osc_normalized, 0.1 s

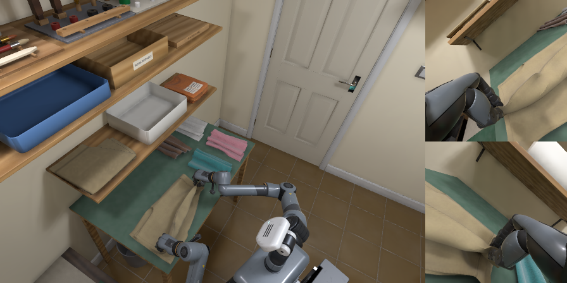R 664 -150 75, 30 9 -95, 90 29 32, 0, tips 17 30 123, 23 46 123, 6 48 125, -13 48 121. L 472 206 95, 27 8 -96, -91 -29 -28, 0, tips 15 -31 123, 23 -46 123, 6 -46 124, -13 -48 121. Base. Camera -28 474 1365, 48 -51 -71, -68 -73 7

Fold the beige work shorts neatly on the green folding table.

[-0.024, -0.007, -0.043, -0.005, 0.028, 0.000, 1.00, 0.000, 0.000, 0.000, 0.000, 0.000, 0.000, 0.000, 0.000, 0.000, 0.000, 0.000, 0.000, -0.043, -0.011, -0.069, -0.011, 0.034, 0.001, 1.00, 0.000, 0.000, 0.000, 0.000, 0.000, 0.000, 0.000, 0.000, 0.000, 0.000, 0.000, 0.000, 0.000, 0.000, 0.000]
